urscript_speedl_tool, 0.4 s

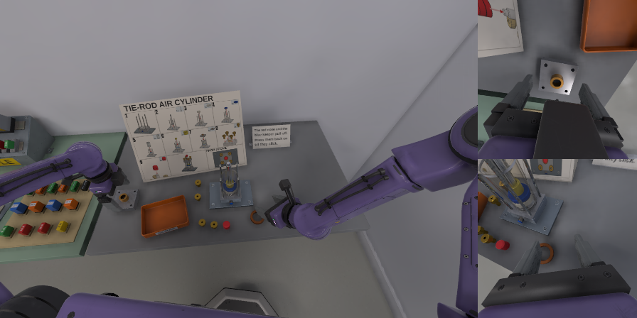R 98 626 300, -39 73 56, 82 0 58, 65. L -411 622 336, 0 100 0, 9 0 -100, 94. Base. Head 6 51. Camera 681, 0 78 62, 100 0 0

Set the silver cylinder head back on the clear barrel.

speedl(in_tool([0.000, 0.000, 0.000, 0.00, 0.00, 0.00]), a=5) # right
rq_move(78) # right
speedl(in_tool([0.000, -0.001, 0.019, 0.00, 0.00, 0.00]), a=5) # left
rq_move(0) # left
set_base([0.000, 0.000, 0.000])
set_head([0.00, 0.00])
